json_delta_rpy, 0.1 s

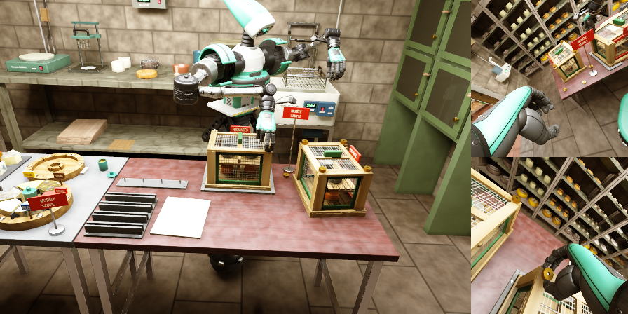R 419 -269 206, 0 0 -100, 67 -74 0, 21, tips 9 29 123, 25 63 125, 6 67 126, -10 43 56, -22 42 51. L 324 307 384, -1 0 -100, -79 61 0, 32, tips 15 -24 124, 21 -70 125, 4 -70 125, -13 -71 122, -28 -73 109. Base. Camera 1138 -1185 766, -62 63 -47, 70 72 3

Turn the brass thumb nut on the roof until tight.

{"right": {"position": {"x": -0.5, "y": -0.3, "z": -0.3}, "grip": 0.26, "thumb": {"thumb_x": 0.2, "thumb_y": -2.5, "thumb_z": 0.0}, "index": {"index_x": -0.4, "index_y": 1.8, "index_z": 0.1}, "middle": {"middle_x": -0.1, "middle_y": 2.0, "middle_z": 0.1}}}
